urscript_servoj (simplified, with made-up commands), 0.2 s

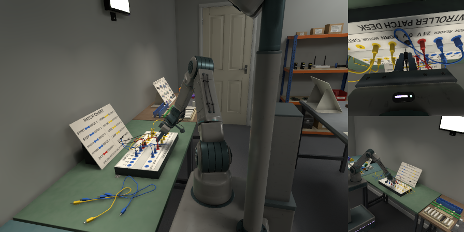R joints 74 36 18 110 51 27 -108, 434 -410 94, 58 3 -81, -5 100 0, 11. Torso joints 521. Base. Camera -12 678 639, 28 -90 -32, -96 -28 -5
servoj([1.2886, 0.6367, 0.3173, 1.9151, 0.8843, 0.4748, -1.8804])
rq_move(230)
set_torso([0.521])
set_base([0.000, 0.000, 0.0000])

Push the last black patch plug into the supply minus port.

servoj([1.2917, 0.6470, 0.3215, 1.9145, 0.8881, 0.4664, -1.8900])
rq_move(255)
